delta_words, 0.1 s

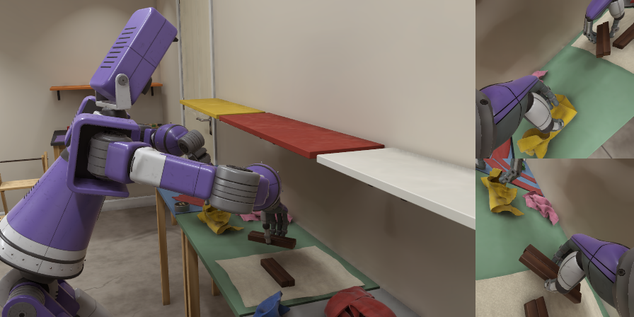R 93 536 1315, 1 100 0, 42 -1 91, 33, tips 16 20 124, 21 69 125, 4 67 125, -13 66 122. L -91 492 1528, -17 98 -2, -97 -18 -15, 30, tips 15 -25 124, 21 -69 125, 4 -69 125, -13 -70 122. Base. Camera 605, 0 22 98, 100 2 0

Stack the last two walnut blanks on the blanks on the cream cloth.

R right 1 up 2 near 25 cw 9 close 15t500517496i500490498m500495498r500498499 L right 0 close 1t500500500i500500500m500500500r500500500 B500500500
